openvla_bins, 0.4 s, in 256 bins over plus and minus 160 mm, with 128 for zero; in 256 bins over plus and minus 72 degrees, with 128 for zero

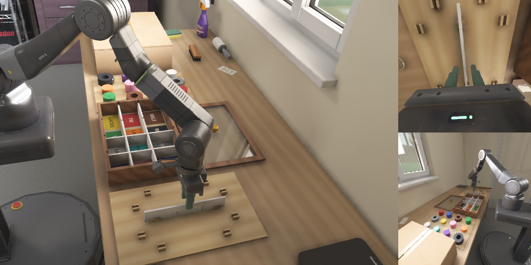R -34 195 1018, -8 78 62, -30 -61 73, 30. Base. Camera 853, 8 -78 -62

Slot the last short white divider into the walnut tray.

125 147 142 128 128 128 70 128 128 128
